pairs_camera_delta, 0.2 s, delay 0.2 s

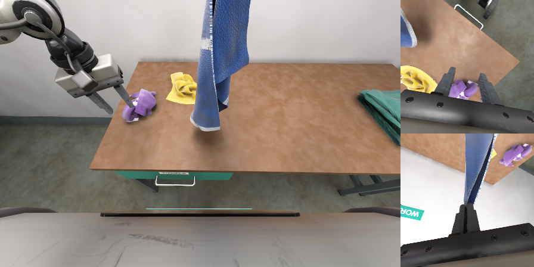R 45 -316 92, -11 -21 97, -82 58 4, 3. L -230 -78 379, 9 51 86, -93 35 -11, 48. Base. Head 0 58. Camera 1338, 0 -53 -85

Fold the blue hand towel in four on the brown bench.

R: position x=+3 y=-5 z=+5 rotation rx=-3.4 ry=-2.5 rz=+14.0 grip=-2 | L: position x=-3 y=-4 z=-4 rotation rx=+0.9 ry=-3.2 rz=-16.7 grip=-3 | base forward=+0 left=+0 turn_left=+0.0 | head pan=-0.1 tilt=-0.1
